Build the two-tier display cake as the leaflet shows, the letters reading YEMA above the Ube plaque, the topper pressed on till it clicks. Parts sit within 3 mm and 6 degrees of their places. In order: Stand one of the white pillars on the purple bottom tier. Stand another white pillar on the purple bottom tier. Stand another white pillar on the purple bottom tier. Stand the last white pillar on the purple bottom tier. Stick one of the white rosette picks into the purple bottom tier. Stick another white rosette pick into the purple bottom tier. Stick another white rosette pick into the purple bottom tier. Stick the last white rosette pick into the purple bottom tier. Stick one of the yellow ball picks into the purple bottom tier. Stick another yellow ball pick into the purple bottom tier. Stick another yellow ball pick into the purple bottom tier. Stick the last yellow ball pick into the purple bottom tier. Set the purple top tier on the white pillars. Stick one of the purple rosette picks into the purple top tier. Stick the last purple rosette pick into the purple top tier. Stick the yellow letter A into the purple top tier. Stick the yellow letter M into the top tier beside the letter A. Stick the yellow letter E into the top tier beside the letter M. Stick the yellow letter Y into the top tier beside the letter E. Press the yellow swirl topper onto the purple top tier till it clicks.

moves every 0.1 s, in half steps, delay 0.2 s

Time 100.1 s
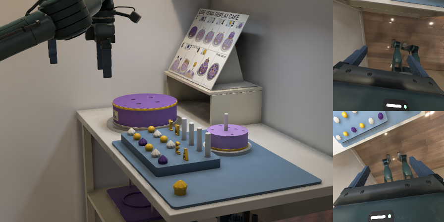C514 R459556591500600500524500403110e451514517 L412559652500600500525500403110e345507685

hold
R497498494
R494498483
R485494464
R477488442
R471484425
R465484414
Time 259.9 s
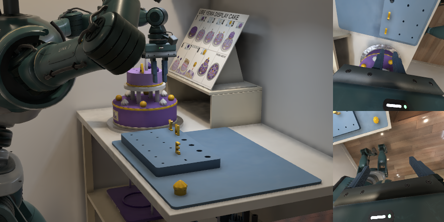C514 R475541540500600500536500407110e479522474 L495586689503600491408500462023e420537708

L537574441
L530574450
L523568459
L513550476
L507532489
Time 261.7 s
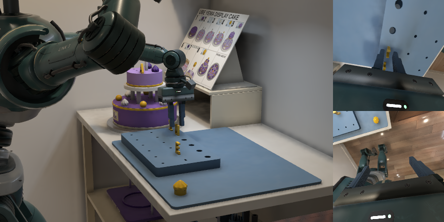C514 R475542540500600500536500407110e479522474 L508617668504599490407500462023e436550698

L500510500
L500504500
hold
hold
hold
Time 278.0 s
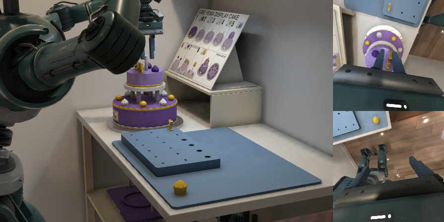C514 R475542540500600500536500407110e479522474 L484569712504600491408500462023e408532712

L540570433
L538574437e539518487
L537576441
L534578445
L530584450500502500500
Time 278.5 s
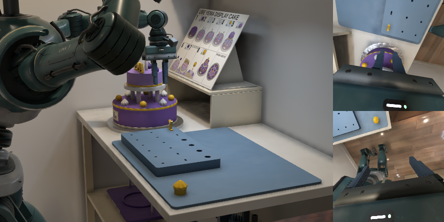C514 R475542540500600500536500407110e479522474 L495588694504599491408500462023e418537709

L523582459
L518576469
L510556485500500498500
L505534493
L502514498
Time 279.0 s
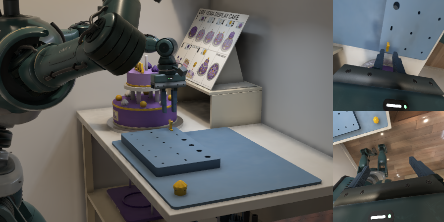C514 R475542540500600500536500407110e479523474 L502610682503599490407500463023e427546705

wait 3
L500500500
hold
hold
L502506500
L504516500
L504528498
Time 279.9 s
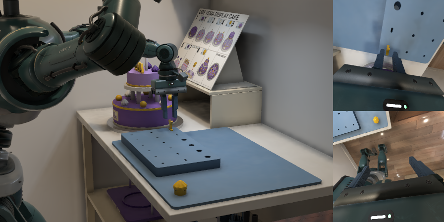C514 R475542540500600500536500407110e479523474 L502613682504599490407500462023e428548704

L502534498
L500530500
L500520500500500500477
L500510500
L500504500
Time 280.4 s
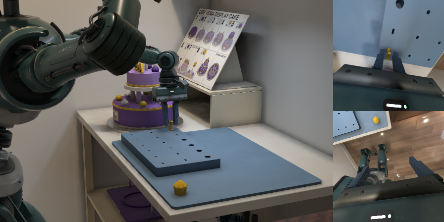C514 R475542540500600500536500407110e479523474 L503619682504599490407500462023e429552703

hold
hold
hold
hold
L500492500
L500484500
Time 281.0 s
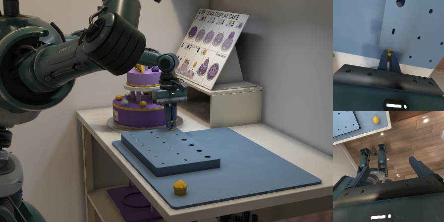C514 R475542540500600500536500407110e479523474 L503621682504599490407500463007e429552703

L500472500
L500460502
L499440504
L495422509e493464507
L490406515e487456510
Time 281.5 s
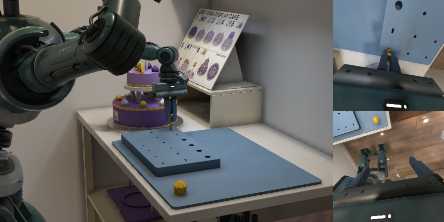C514 R475542540500600500536500407110e479523474 L503613682504599490407500463007e429550704

L485398526e479458511
L478400535e475460511
Re496498499 L473400544e473460511
L468406552e471462510
L465414559
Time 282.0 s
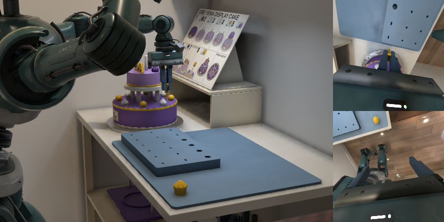C514 R475542540500600500536500407110e479523474 L499587689504599490407501463007e424539706

L460420567
L459426572
L455434576500498500500
L452442581
L448454587
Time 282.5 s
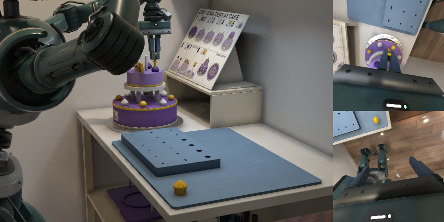C514 R475541540500600500536500407110e479522474 L488565706504599490407500463007e415531709

L447468589e475486507
L447490589e473492507
L447514589500498502500e473504507
L460546567
L474568548
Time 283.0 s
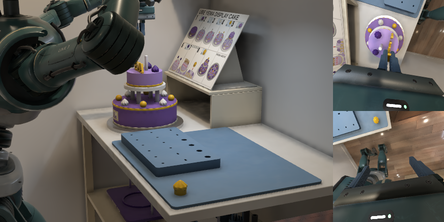C514 R475542540500600500536500407110e479522474 L474556730505599490408500462007e407528711

L487560526
L495540509
L498518500
hold
L500500500
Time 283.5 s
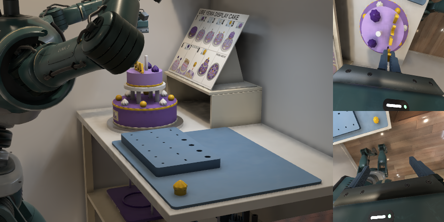C514 R475542540500600500536500407110e479522474 L469570739504599490408500461007e402534713

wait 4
L502508502500502498500
L502516502498502496500
L500518502
L500518500
L502524498
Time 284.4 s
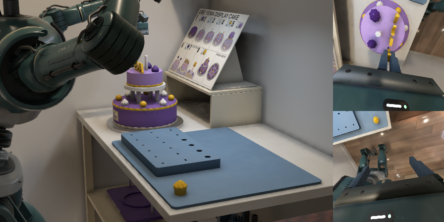C514 R475542540500600500536500407110e479522474 L469571740505599490407501462007e401535713

L502526500
L500522502
L500516500
hold
L500502500
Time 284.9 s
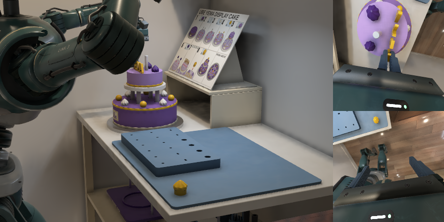C514 R475542540500600500536500407110e479522474 L469577740505599489408501462007e400537714

hold
hold
L500500500500500500512
hold
hold
hold
